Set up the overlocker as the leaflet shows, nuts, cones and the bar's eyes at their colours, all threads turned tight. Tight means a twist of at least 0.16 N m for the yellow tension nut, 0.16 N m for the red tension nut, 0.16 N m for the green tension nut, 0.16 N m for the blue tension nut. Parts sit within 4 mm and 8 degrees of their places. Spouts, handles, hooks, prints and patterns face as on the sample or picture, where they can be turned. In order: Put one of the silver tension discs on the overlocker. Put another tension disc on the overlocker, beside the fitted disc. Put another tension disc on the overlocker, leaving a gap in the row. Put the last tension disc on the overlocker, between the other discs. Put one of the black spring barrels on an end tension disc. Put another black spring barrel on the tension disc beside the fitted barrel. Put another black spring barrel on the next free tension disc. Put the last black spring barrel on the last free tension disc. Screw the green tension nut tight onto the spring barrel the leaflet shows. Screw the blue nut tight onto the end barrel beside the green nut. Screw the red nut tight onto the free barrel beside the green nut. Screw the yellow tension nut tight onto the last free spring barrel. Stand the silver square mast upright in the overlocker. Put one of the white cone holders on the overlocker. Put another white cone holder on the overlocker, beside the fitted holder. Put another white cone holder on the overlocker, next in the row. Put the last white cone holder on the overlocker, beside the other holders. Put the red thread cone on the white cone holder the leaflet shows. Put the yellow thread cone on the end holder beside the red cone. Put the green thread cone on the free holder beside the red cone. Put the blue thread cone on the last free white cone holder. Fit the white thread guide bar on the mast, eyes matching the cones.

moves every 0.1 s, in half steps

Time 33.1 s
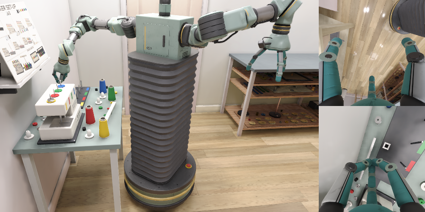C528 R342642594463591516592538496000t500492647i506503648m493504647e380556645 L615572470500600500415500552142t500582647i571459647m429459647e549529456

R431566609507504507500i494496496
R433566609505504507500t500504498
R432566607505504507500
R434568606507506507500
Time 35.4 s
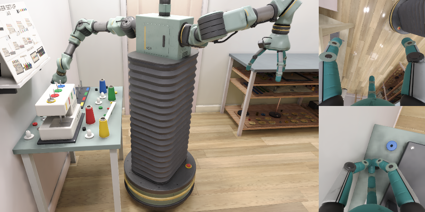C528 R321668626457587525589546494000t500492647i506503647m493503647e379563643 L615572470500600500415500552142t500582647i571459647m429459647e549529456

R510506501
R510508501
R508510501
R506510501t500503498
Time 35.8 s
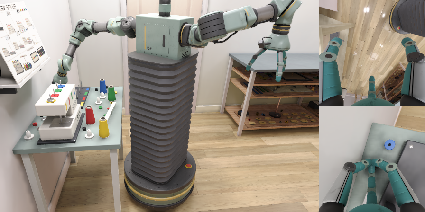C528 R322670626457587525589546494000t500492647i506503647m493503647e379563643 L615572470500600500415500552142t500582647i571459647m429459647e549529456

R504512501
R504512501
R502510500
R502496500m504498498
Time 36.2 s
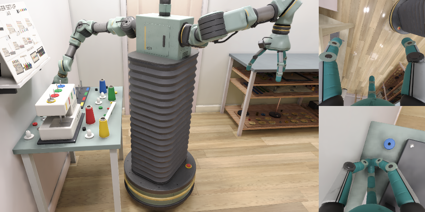C528 R322671626457587525588546494000t500491647i506502647m494501646e378564642 L615573470500600500415500552142t500582647i571459647m429459647e549529456

Ri494498497
Ri495499497
hold
hold
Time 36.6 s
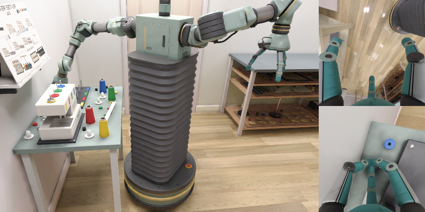C528 R322671626457587525589546494000t500491646i506503647m493502646e379564642 L614572470500600500415500552142t500582647i571459647m429459647e549529456

hold
hold
R504498501
R504500501
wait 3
R506500501
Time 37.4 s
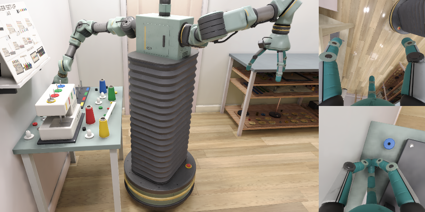C528 R322671626457587525589546494000t500491646i506503647m493502646e379564642 L615572470500600500415500552142t500582647i571459647m429459647e549529456

R514500502
R521500505
R529498506m504499498
R529498506
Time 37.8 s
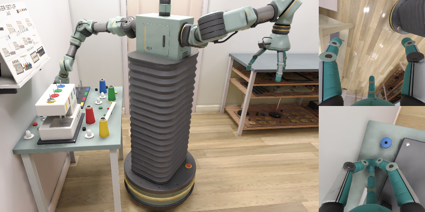C528 R325671626457587525589546494000t500491646i506503646m493502646e379563643 L615572470500600500415500552142t500582647i571459647m429459647e549529456

hold
hold
hold
hold
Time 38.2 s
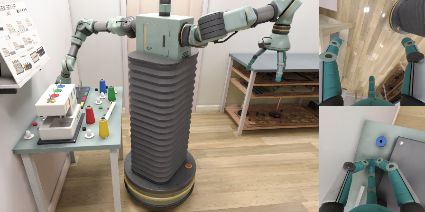C528 R327671627457587525589546494000t500491646i506503646m493502646e379563644 L615572470500600500415500552142t500582647i571459647m429459647e549529456

R502486500
R502478502
R502476502
Rm504498498
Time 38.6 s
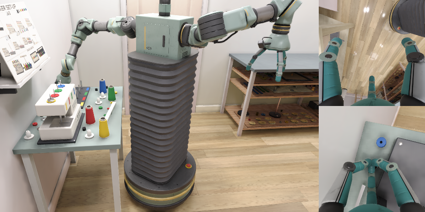C528 R327669627457587525589546494000t500491646i506503646m493503646e380561645 L614572470500600500415500552142t500582647i571459647m429459647e549529456

R502492500
hold
hold
R507480509500502502500t500501499i498499498m502500498
R514460518t500492500i507504500m493505500
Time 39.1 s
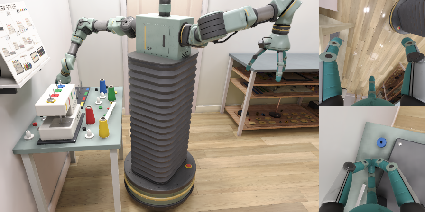C528 R328668627457587525589546494000t500491646i506503646m493503646e380560645 L614572470500600500415500552142t500582647i571459647m429459647e549529456

R529430535t500482500i517510500m484510500
R544412547t500480501i520512501m481511501
R556398557i515509501
R562394562t500494500m492505500
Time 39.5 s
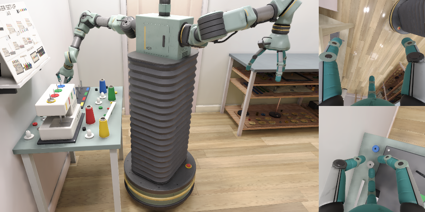C528 R333656633456586525588547493038t500472647i523513647m477513647e385549653 L614572470500600500415500552142t500582647i571459647m429459647e549529456

R564394562m498502500
R560398557e568410559
R552414548t500501500
R541434538i499500500
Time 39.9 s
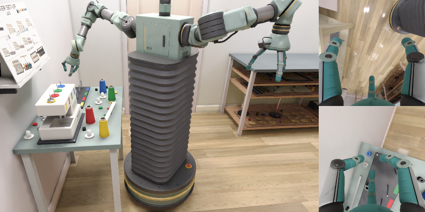C528 R343639643456586525588547493043t500471647i526515647m475515647e396534663 L615572470500600500415500552142t500582647i571459647m429459647e549529456

R527460524
Rm501499500
hold
hold
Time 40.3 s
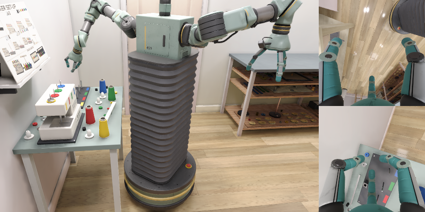C528 R346634646456586525588547493041t500472647i525515647m475514647e399529666 L615572470500600500415500552142t500582647i571459647m429459647e548530456

hold
hold
hold
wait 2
Re506514511
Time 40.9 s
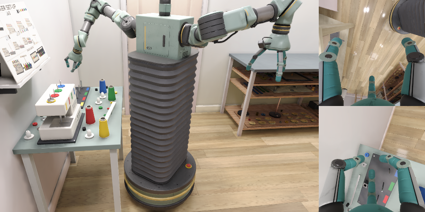C528 R346634646457586525588547493041t500472647i525515647m476514647e399529666 L615572470500600500415500552142t500582647i571459647m429459647e549529456

Re515526522
Re522540531
R502496502e525542534
Re525546534
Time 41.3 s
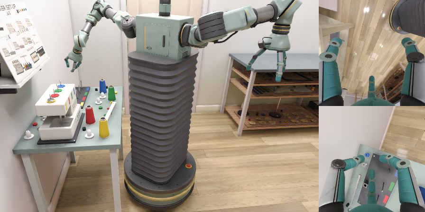C528 R346634646456586525588547493041t500472647i525515647m476514647e403534670 L615572470500600500415500552142t500582647i571459647m429459647e549529456

Re526548532
Re528550532
Re526556528
Re528556528
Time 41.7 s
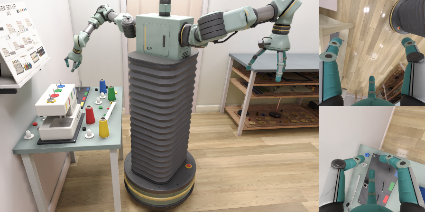C528 R346634646456586525588547493041t500472647i525515647m476514647e407542675 L615573470500600500415500552142t500582647i571459647m429459647e549530456

Re523558522
Re525560522
Re523562520
Re526566516
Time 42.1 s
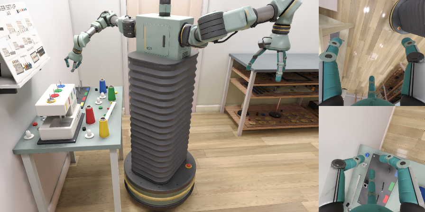C528 R346634646457586525588546493041t500472647i525515647m476514647e412552679 L615572470500600500415500552142t500582647i571459647m429459647e548530456

Re526570514
Re525572510
Re523574505
R502498502e526576504
